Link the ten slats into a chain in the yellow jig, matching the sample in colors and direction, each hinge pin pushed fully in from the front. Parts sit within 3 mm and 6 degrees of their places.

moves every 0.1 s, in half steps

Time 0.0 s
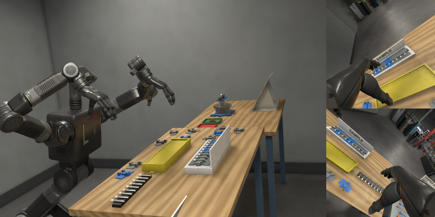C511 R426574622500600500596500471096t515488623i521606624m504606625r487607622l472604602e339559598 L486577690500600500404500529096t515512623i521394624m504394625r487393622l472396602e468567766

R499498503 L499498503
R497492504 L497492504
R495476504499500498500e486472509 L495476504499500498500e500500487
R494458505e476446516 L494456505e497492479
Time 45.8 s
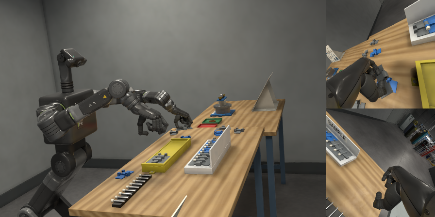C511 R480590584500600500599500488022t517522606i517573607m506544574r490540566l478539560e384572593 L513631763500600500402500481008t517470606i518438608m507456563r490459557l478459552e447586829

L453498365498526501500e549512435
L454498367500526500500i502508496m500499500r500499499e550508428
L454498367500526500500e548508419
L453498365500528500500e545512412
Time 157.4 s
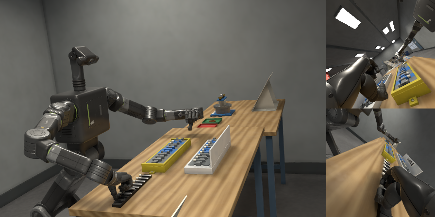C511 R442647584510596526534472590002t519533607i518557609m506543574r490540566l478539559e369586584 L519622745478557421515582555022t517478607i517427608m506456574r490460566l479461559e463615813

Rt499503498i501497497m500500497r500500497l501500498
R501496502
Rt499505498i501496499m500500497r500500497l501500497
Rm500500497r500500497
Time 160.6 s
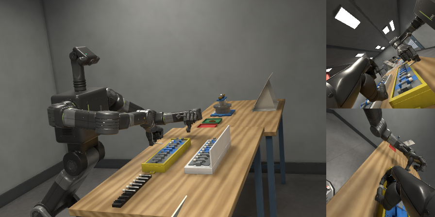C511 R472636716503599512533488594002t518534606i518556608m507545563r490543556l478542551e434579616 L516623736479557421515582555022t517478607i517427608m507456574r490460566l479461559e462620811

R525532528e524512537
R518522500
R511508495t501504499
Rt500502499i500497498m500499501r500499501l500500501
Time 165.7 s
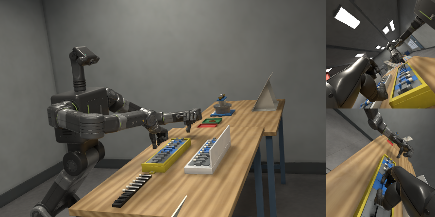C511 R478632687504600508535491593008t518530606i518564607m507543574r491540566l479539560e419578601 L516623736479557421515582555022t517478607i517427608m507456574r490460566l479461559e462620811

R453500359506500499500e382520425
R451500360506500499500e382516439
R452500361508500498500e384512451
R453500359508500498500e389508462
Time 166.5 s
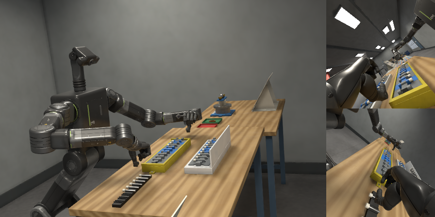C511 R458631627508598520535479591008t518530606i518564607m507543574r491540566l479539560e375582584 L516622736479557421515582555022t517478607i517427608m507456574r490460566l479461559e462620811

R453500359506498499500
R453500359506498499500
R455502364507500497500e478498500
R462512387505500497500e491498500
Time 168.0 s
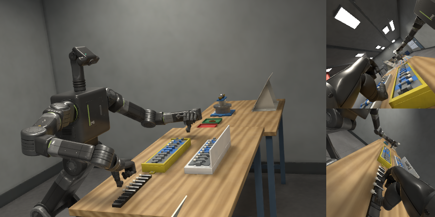C511 R446636591510596526534473590008t518530606i518564607m507543574r491540566l479539560e367583583 L516622736479557421515582555022t517478607i517427608m507456574r490460566l479461559e462620811

hold
hold
hold
R496518500501500502500
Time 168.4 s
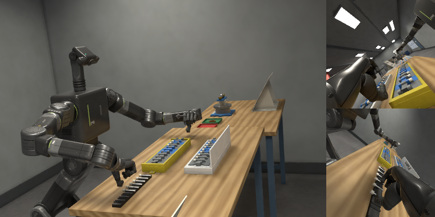C511 R446636592510596525534473590008t518530606i518564607m507543574r491540566l479539560e367583583 L516622736479557421515582555022t517478607i517427608m507456574r490460566l479461559e462620811

R493538499
R494550501
R496544502
R499528503
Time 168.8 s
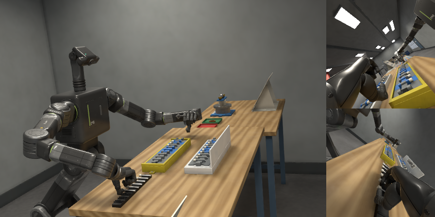C511 R445645592509596526534472590008t519530606i518564607m507543574r491540566l479539560e368585584 L516622736479557421515582555022t517478607i517427608m507456574r490460566l479461559e462620811

R499514503
R501506502
Rt498502500i500498500
Rt499504500i501496500
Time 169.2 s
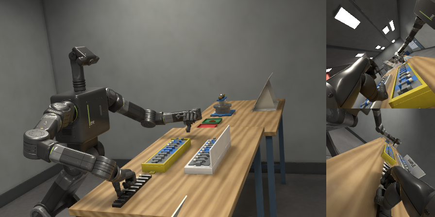C511 R445646592509596526534473590007t519531606i518563607m507543574r491540566l479539560e368586584 L516622736479557421515582555022t517478607i517427608m507456574r490460566l479461559e462620811

Rt499504500i501496501
Rt498504500i500496501
Rt498503500i500495500
Ri500495500
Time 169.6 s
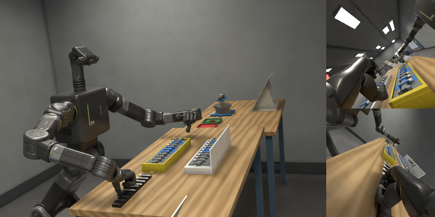C511 R445647592509596526534473590002t519534607i518558609m507543574r491540566l479539560e368586584 L516622736479557421515582555022t517478607i517427608m507456574r490460566l479461559e462620811

Rt499499499i501498499
Rt499502497i501497497m500500499r499501498l500501498
Rt499504497i501497497m500500497r500500497l500500497
Rr500500497l501500497
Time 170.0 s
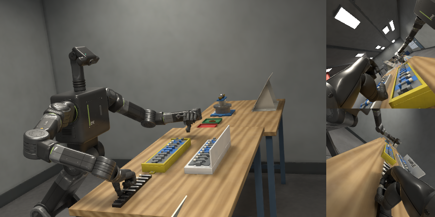C511 R445647592509596526534473590001t519534606i519557607m507543572r490540564l479539558e368586584 L516622736479557421515582555022t517478607i517427608m507456574r490460566l479461559e462620811

Rt499504499i500496499m500500497r500500497l501500497
Rm500500497r500500497
R501482502m500500497r500500497l500500498 L497498493
R501458502t499505498i501495498m500500497r500500497l500500498 L491498477
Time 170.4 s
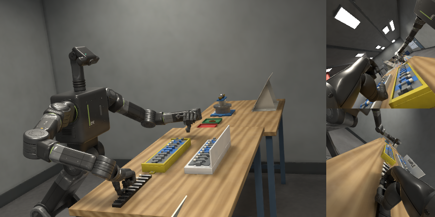C511 R445646592509596526534472590001t519534606i518556608m507543568r490540561l479539555e368586584 L516622735479557421515582555022t517478607i517427608m507456574r490460566l479461559e462620811

R506442522498498501500 L485500465
R511442559496498502500i501496498m500500497r500501497l500501498 L484500461
R519456600496500502500t500503499i500497499m500501498r499501499e486478498 L485498469500500500500
R523476622496500502500i500498499m500501500r499502500l500501500 L491498482
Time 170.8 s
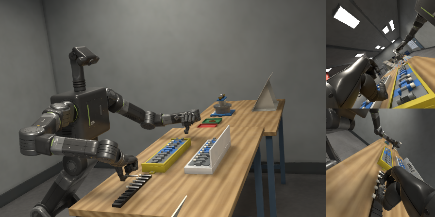C511 R448635605508597524534475591001t518534606i518556608m507544565r490541558l479540553e365582583 L513622727479558421515582556022t517478607i517427608m507456574r490460566l479461559e461622809

R525492632496500502500r500501501
R527498636496500500500i501497498m500500502r500501501l500500501 L499498498
R527498636496500500500i501496498
R527498636t501504498m499500500e550504503
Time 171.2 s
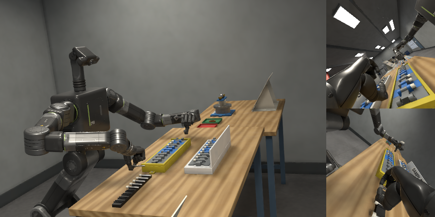C511 R454635632507598520534479592001t518534606i519557608m507544567r490542559l478540554e370583583 L513622727479558421515582556022t517478607i517427608m506456574r490460566l479461559e461622809

R526498634496500502500t501505498i501495498m500500498r500500499l500501499
R525498632496500502500i501495497r500501498l500501498
R526498634496500500500m500501498
R526498634496500500500m500501498r500501498e598498524
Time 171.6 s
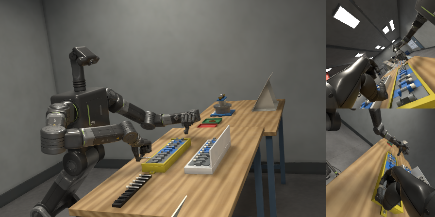C511 R459635659506598517534482592001t518534606i519556608m506545564r490543557l478541552e384584585 L513622727479558421515582556022t517478607i517427608m506456574r490460566l479461559e461622809

R526498634496500500500e606492531
R526498634496500500500e611490542
R525500632496500502500e614490554
R525498632496500500500e616484567
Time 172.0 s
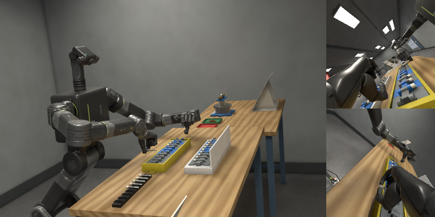C511 R464635682505599514534485593001t518534606i519556608m507545563r490543556l478541552e407582593 L513622727479557421515582555022t517478607i517427608m506456574r490460566l479461559e461622809

R526500634496500500500
R525498632
R524508606498502501500
R523526558
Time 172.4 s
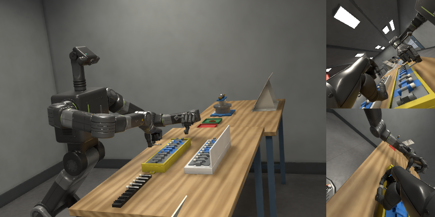C511 R471637710503599512534488593001t518534606i519556608m507545563r490543556l478541552e428581610 L513623727479557421515582555022t517478607i517427608m507456574r490460566l479461559e461622809

R521530516
R516518497499500498500
R508502494t501504499i500497499
Rt501502499i500498499m500499502r500499501l501500501
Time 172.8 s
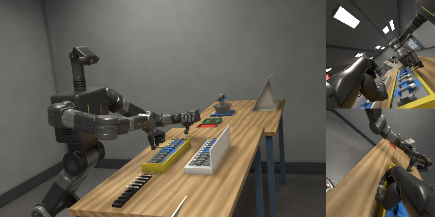C511 R474640710504599511534488593002t519534607i519556608m507545563r490543556l478541552e431583613 L513622727479558421515582555022t517478607i517427608m507456574r490460566l479461559e461622809

Rm500499503r500499502l501499502
Rm500499503r500499503
Rt500503499m500500502l500499502
hold
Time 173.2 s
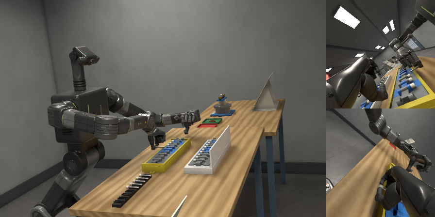C511 R474640710504599511534488593001t519534606i519557608m507544567r490542560l479540554e431583613 L513623727479557421515582555022t517478607i517427608m507456574r490460566l479461559e461622809

hold
R498498496
R497500495
hold
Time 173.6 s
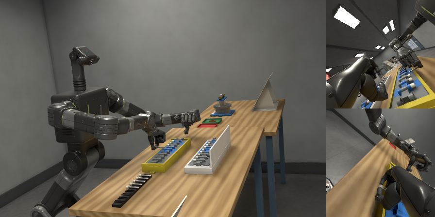C511 R474640710504599511534488593001t519534607i519557608m507544567r490542560l478540554e430583613 L513623727479557421515582555022t517478607i517427608m507456574r490460566l479461559e461622809

hold
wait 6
R501496497501502502500
R505494496501506502500
R510494493
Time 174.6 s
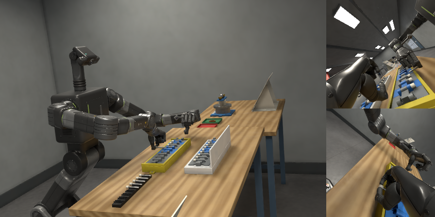C511 R474640710503599511536488593001t519534607i519557608m507544567r490542560l478540554e430583613 L513623727479557421515582555022t517478607i517427608m507456574r490460566l479461559e461622809

R514496493e504494503
R518498491e504496505
R522498490e505498506
R528498489
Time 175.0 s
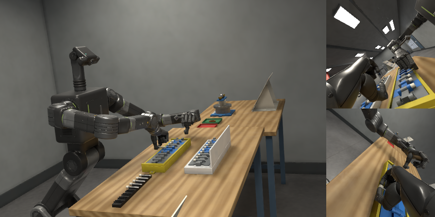C511 R478640708503599511537488592001t519534607i519557608m507544567r490542560l478540554e431583613 L513623727479557421515582555022t517478607i517427608m507456574r490460566l479461559e461622809

R530498488
R525498488
R520498491t500502499m500500501
R513498494t500501500i500499500
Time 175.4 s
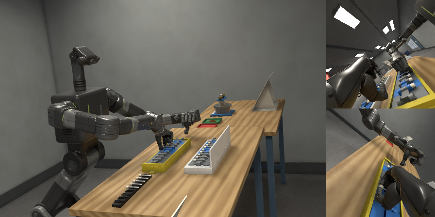C511 R484640706503599511537488592001t519534607i519557608m507544567r490542560l478540554e431584614 L513623727479557421515582555022t517478607i517427608m506456574r490460566l479461559e461622809

R507498497t500499500i500501500m500500499
R499498498t500499500m500500499
R493498499t500498500i500502500
R483498501497498499500t500497501i499503500
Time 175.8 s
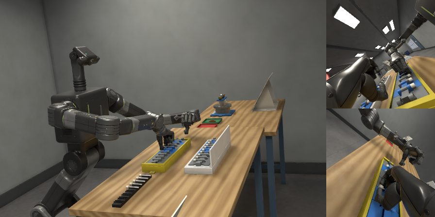C511 R485640706503599511536488592003t519533607i518558609m507544566r490542560l478540554e431584614 L513623727479557421515582555022t517478607i517427608m507456574r490460566l479461559e461622809

R475496503493496499500t500495500i499506500m500500501r500500501l500500501
R474498492489496501500t499498499i499505499m500499504r500500502l500500502
R482498480488498503500t499500499i500503499m500500506r500500503
R500500476493500503500m500500505l500500502
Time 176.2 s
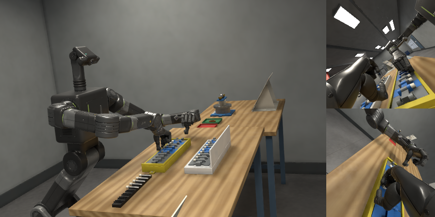C511 R481640704502600505535494594009t518529606i518564608m507543570r490542562l478540556e431582614 L513623727479557421515582555022t517478607i517427608m507456574r490460566l479461559e461622809

R513498481496500502500m500500504r500500502
R515498489r500500502l500500502
hold
hold
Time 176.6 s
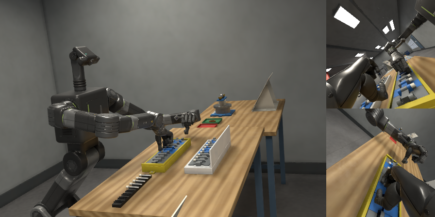C511 R483640701501600503535496594009t518530606i518564608m507543574r490542564l478540558e431582614 L513623727479557421515582555022t517478607i517427608m507456574r490460566l479461559e461622809

R497498499r500499501l501500501
hold
Rr500499501
R495484498l500499501
R492458497e497474495
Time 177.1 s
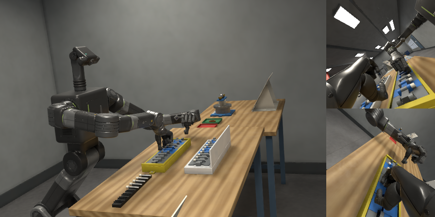C511 R483638701501600503535496594009t518530606i518564608m507543574r490540566l479539560e431581614 L513623727479557421515582555022t517478607i517427608m507456574r490460566l479461559e461622809

R482448471502500499500e477472471
R469464422505500497500e444484438
R458486380508500498500
R454494362510500497500
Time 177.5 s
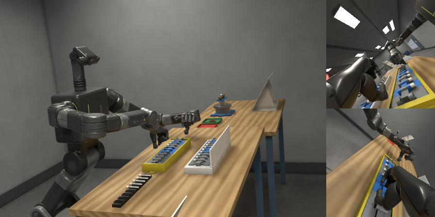C511 R477632685503600507535492593009t518530606i518564608m507543574r490540566l478539560e421578603 L513623727479557421515582555022t517478607i517427608m507456574r490460566l479461559e461622809

R453498360508500498500
R454500362508500498500e382516434
R455500364508500498500e384508447
R455500364508500498500
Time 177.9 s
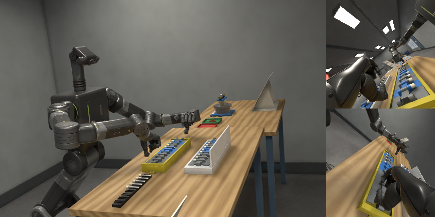C511 R469632661505599512535487593009t518530606i518564608m507543574r490540566l478539560e397582589 L513622727479557421515582555022t517478607i517427608m506456574r490460566l479461559e461622809

R454500362508500498500
R454500362508498498500
R455500360510498497500
R456500361510500497500e429494492
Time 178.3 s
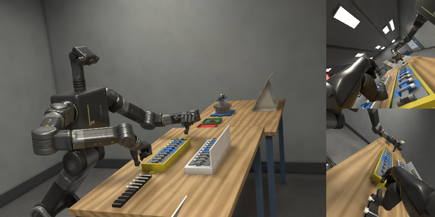C511 R459632630508598520534479592009t518530606i518564608m507543574r490540566l478539560e377583584 L513622727479558421515582555022t517478607i517427608m507456574r490460566l479461559e461622809

R455500364508500498500e446490495
R455500364507500497500e459494497
R460506379505500497500e475500499
R470516404504500498500e491502500
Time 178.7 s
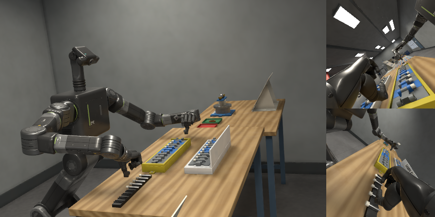C511 R450633604510596525534473590009t518530606i518564608m507543574r490540566l478539560e367582583 L513622727479558421515582555022t517478607i517427608m506456574r490460566l479461559e461622809

R481522442503500501500
R492518473
R498510496
hold
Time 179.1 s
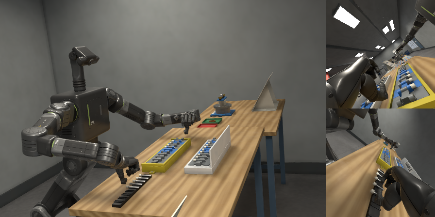C511 R449636599510596526534472590009t518530606i518564608m507543574r490540566l478539560e367583584 L513622727479558421515582556022t517478607i517427608m507456574r490460566l479461559e461622809

hold
hold
R498498501
hold
R499498503
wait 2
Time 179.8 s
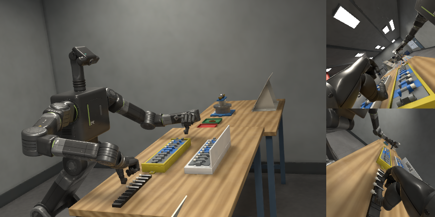C511 R449636599510596526534472590009t518530606i518564608m507543574r490540566l478539560e367583584 L513622727479558421515582555022t517478607i517427608m507456574r490460566l479461559e461622809

R499498503
hold
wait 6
R496518500
R494536501500498500500
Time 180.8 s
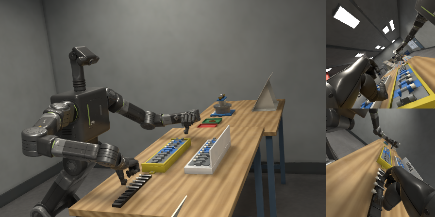C511 R448639599509596526534473590009t518530606i518564608m507543574r490540566l478539560e367583584 L513622727479558421515582555022t517478607i517427608m507456574r490460566l479461559e461622809

R495546503
R499540503
R499526503
R499516503
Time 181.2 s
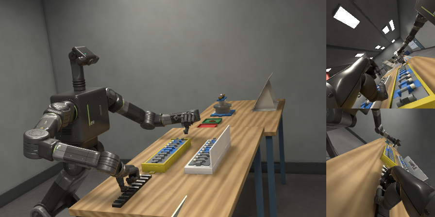C511 R448646599509596526533473590008t519531606i518564608m507543574r490540566l478539560e368586584 L512622727479558421515582555022t517478607i517427608m506456574r490460566l479461559e461622809

R503508501t498499501
R503502501t498502500i500497500
Rt498504500i500495500
Rt498504500
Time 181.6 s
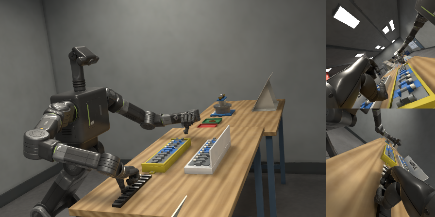C511 R448646600509596526533473590005t519532606i518561608m507543574r490540566l478539560e368586584 L512622727479558421515582555022t517478607i517427608m507456574r490460566l479461559e461622809

Ri500495500
Rt498499500i500495500
Rt498498500i501495500
Rt498500499i500499499
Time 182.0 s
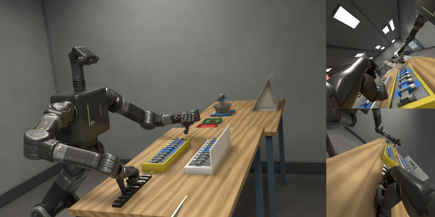C511 R448647600509596526533472590003t519532607i519556608m507543574r490540566l478539560e368586584 L513622727479558421515582555022t517478607i517427608m506456574r490460566l479461559e461622809

Rt499504498i501498498m500500498r500500499l501501498
Rt499506498m500500497r500500497
Rm500500497l501500497
Ri500496498m500500497r500500497l500500497
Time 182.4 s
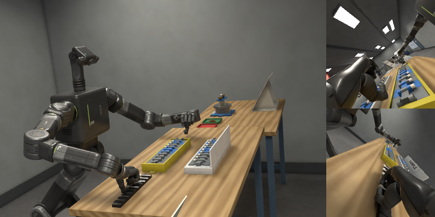C511 R448647599509596526533472590001t520534606i519557608m507543571r490540563l479539557e368586584 L513622727479558421515582556022t517478607i517427608m507456574r490460566l479461559e461622809

Rm500500497r500500497
Rt499504498m500500497r500500497l500500498
Rt499505498m500500497r500500497l501501498
R503482501 L497498493
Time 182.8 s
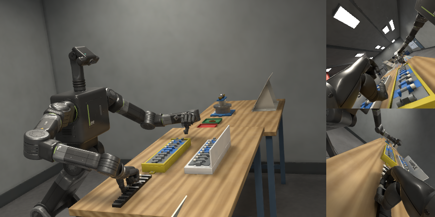C511 R448647599509596526533472590001t520534606i519556607m507544568r490540560l479540555e368586584 L513622727479558421515582555022t517478607i517427608m507456574r490460566l479461559e461622809

R503454501i501496498m500500497r500501497l500501498 L491498477
R506438526497500499500 L485500465
R511442570496500500500t500504499m500500497l500500498 L484500461501500502500
R518460613495500503500t499502499i500497499m500501499r499502500l500501499e499484498 L484498468
